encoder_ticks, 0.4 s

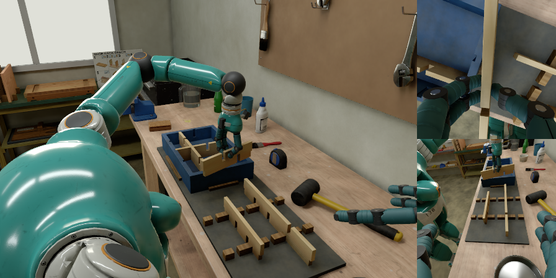R joints 63 59 -8 76 129 -106 40, 460 -241 307, -17 87 -46, 99 13 -11, 126, tips 0 -75 146, 12 74 147, -12 74 147. L joints 108 77 -91 104 -74 86 -26, 449 290 153, -3 7 -100, 29 -95 -7, 5, tips 0 12 144, 12 -10 146, -12 -10 146. Torso joints 479. Base. Camera 45 -535 637, 34 84 -43, 92 -38 -1
2765,2724,1953,2911,3511,847,2507,126,0,-75,146,12,74,147,-12,74,147,3271,2922,1008,3226,1204,3030,1749,5,0,12,144,12,-10,146,-12,-10,146,479,0,0,2048

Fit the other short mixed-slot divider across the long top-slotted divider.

2765,2725,1953,2911,3511,847,2508,126,0,-75,146,12,74,147,-12,74,147,3271,2967,1006,3200,1220,3046,1877,0,0,-15,129,12,11,136,-12,10,136,478,0,0,2048
